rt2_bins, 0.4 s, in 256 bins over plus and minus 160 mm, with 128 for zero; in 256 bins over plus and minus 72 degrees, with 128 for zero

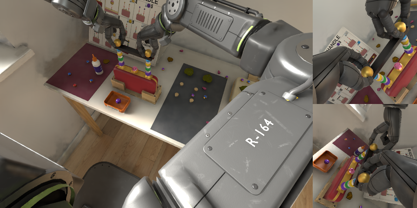R 529 -33 254, 0 -2 -100, 8 100 -2, 16, tips 8 25 104, 22 52 105, 5 55 105, -8 34 51, -17 33 46. L 529 91 254, -1 1 -100, -96 28 1, 17, tips 13 -27 104, 20 -57 105, 5 -55 105, -8 -34 51, -18 -33 46. Base. Camera 149 -220 644, 47 17 -87, 41 -91 4

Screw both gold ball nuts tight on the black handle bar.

0 127 128 127 128 129 66 253 128 126 129 128 130 129 128 128 128 128 128 127 128 129 126 129 128 128 128 128 65 249 128 129 128 128 129 127 127 129 127 128 128 127 128 128 127 128 128 128
